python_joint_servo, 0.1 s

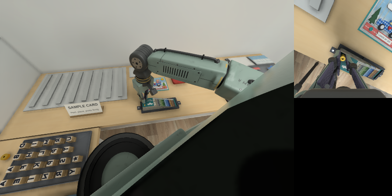R joints 109 108 -79 136 110 -85 23, 483 -196 875, 0 0 -100, 8 -100 0, 13. Torso joints 605. Base. Head -33 55. Camera 216 -40 1323, 47 -31 -82, -55 -83 0
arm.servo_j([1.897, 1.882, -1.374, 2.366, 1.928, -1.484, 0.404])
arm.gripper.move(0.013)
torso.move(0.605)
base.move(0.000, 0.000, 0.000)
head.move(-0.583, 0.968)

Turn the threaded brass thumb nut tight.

arm.servo_j([1.900, 1.888, -1.378, 2.367, 1.930, -1.475, 0.880])
arm.gripper.move(0.008)
